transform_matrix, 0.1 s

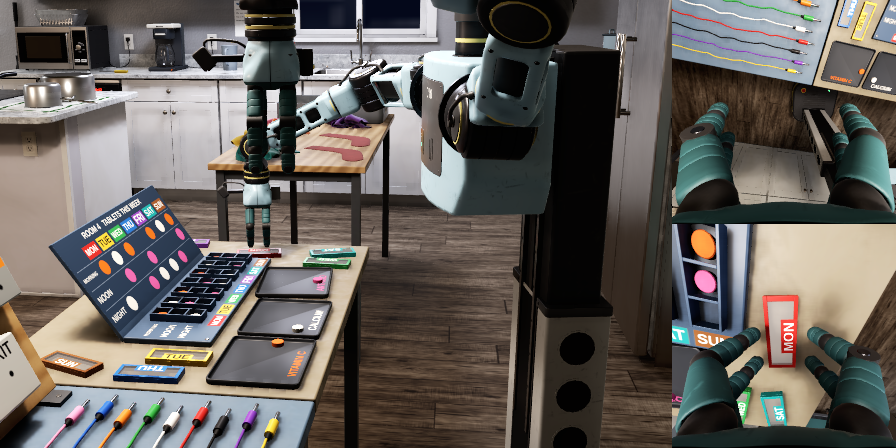R 435 -546 45, 0 0 -100, 5 -100 0, 48, tips 19 -32 131, 19 32 131, -19 32 131, -19 -32 131. L 358 311 400, 0 0 -100, 0 -100 0, 112, tips 19 66 131, 19 -66 131, -19 -66 131, -19 66 131. Base. Camera 318 1277 572, -3 -96 -26, -100 4 -1
right matrix: 0.999 0.049 -0.001 0.435 0.049 -0.999 0.001 -0.546 -0.001 -0.001 -1.000 0.045; gripper: 0.048; thumb: 0.019 -0.032 0.131; index: 0.019 0.032 0.131; middle: -0.019 0.032 0.131; ring: -0.019 -0.032 0.131
left matrix: 1.000 0.000 -0.002 0.358 0.000 -1.000 0.000 0.311 -0.002 0.000 -1.000 0.400; gripper: 0.112; thumb: 0.019 0.066 0.131; index: 0.019 -0.066 0.131; middle: -0.019 -0.066 0.131; ring: -0.019 0.066 0.131
base: 0.000 0.000 0.000

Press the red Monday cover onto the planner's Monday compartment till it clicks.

right matrix: 0.999 0.049 -0.001 0.435 0.049 -0.999 0.001 -0.543 -0.001 -0.001 -1.000 0.035; middle: -0.019 0.033 0.131
